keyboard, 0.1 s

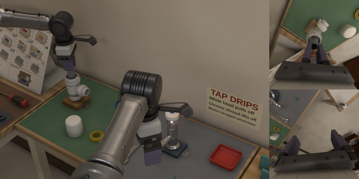R -16 696 697, 0 100 0, 29 0 -96, 94. L -297 821 1261, 0 100 0, -9 0 -100, 18. Base. Camera 1003, -4 60 80, 100 6 0

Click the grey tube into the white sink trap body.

L> x8
